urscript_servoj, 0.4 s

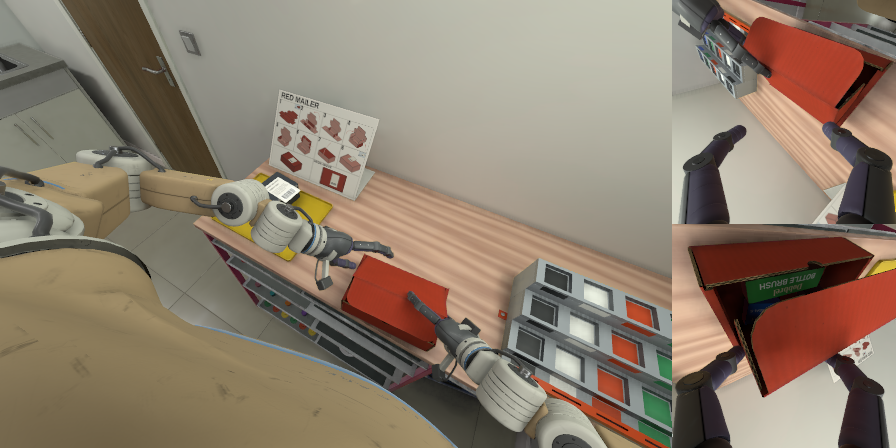R joints 40 32 -99 107 14 -44 6, 366 -43 1024, 58 50 -64, -16 84 51, 90, tips 0 -54 146, 0 53 147. L joints 43 54 -76 128 -26 -36 57, 356 120 1113, 47 -57 -68, -23 66 -72, 90, tips 0 53 146, 0 -53 147. Torso joints 755. Base. Head 31 53. Camera 78 39 1616, 52 31 -80, 51 -86 0
servoj([0.6944, 0.5627, -1.7286, 1.8725, 0.2479, -0.7723, 0.1024]) # right
rq_move(73) # right
set_thumb([0.000, -0.054, 0.146]) # right
set_index([0.000, 0.053, 0.147]) # right
servoj([0.7454, 0.9347, -1.3238, 2.2266, -0.4527, -0.6284, 0.9914]) # left
rq_move(74) # left
set_thumb([0.000, 0.053, 0.146]) # left
set_index([0.000, -0.053, 0.147]) # left
set_torso([0.755])
set_base([0.000, 0.000, 0.0000])
set_head([0.5359, 0.9197])

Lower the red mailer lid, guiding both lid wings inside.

servoj([0.6945, 0.5616, -1.7293, 1.8719, 0.2481, -0.7731, 0.1005]) # right
rq_move(103) # right
set_thumb([0.000, -0.052, 0.146]) # right
set_index([0.000, 0.050, 0.147]) # right
servoj([0.8520, 0.8043, -1.3104, 2.1216, -0.7072, -0.5111, 1.4466]) # left
set_index([0.000, -0.053, 0.146]) # left
set_base([0.000, 0.000, -0.0001])
